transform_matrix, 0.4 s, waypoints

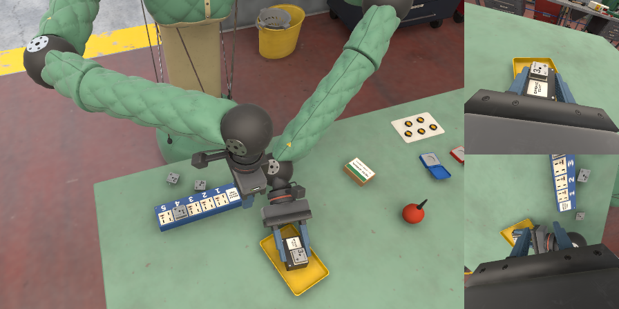R 949 1 177, 1 -1 -100, -99 -13 -1, 45. L 1056 107 32, 94 0 -33, 0 -100 0, 50. Camera 1298 -98 830, -56 12 -82, 20 98 0
right matrix: 0.126 -0.992 0.014 0.949 -0.992 -0.126 -0.006 0.001 0.008 -0.013 -1.000 0.177; gripper: 0.045
left matrix: 0.332 -0.003 0.943 1.056 0.001 -1.000 -0.003 0.107 0.943 0.002 -0.332 0.032; gripper: 0.050

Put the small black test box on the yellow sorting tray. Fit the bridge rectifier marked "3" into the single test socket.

right matrix: 0.128 -0.992 0.001 0.949 -0.992 -0.128 -0.004 0.002 0.004 -0.001 -1.000 0.178
left matrix: 0.337 0.008 0.941 1.056 0.011 -1.000 0.005 0.108 0.941 0.009 -0.337 0.030; gripper: 0.066
